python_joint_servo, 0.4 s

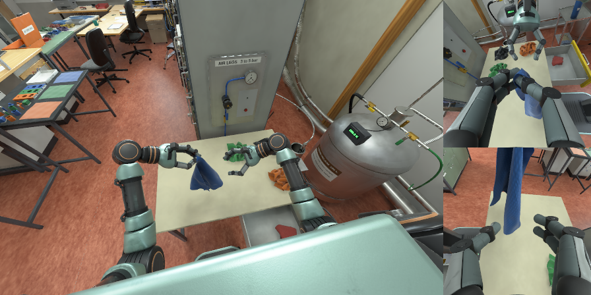R joints 5 14 102 66 -91 7, 469 -124 1099, 12 78 -61, 98 -1 18, 55, tips 0 -37 146, 12 35 147, -12 35 147. L joints 11 -8 112 48 -103 13, 476 13 1192, 14 -82 -55, -97 0 -26, 0, tips 0 5 145, 12 -2 146, -12 -2 148. Torso joints 935. Base. Head -12 52. Camera 127 -16 1689, 60 -13 -79, -21 -98 0
right.servo_j([0.094, 0.249, 1.783, 1.149, -1.595, 0.127])
right.gripper.move(0.055)
right.move_thumb(0.000, -0.037, 0.146)
right.move_index(0.012, 0.035, 0.147)
right.move_middle(-0.012, 0.035, 0.147)
left.servo_j([0.187, -0.142, 1.958, 0.846, -1.793, 0.221])
left.gripper.move(0.000)
left.move_thumb(0.000, 0.005, 0.145)
left.move_index(0.012, -0.002, 0.146)
left.move_middle(-0.012, -0.002, 0.148)
torso.move(0.935)
base.move(0.000, 0.000, 0.000)
head.move(-0.209, 0.909)

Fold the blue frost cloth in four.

right.gripper.move(0.056)
right.move_thumb(0.000, -0.037, 0.145)
right.move_middle(-0.012, 0.036, 0.147)
left.move_thumb(0.000, -0.019, 0.131)
left.move_index(0.012, 0.015, 0.137)
left.move_middle(-0.012, 0.019, 0.136)
head.move(-0.206, 0.909)
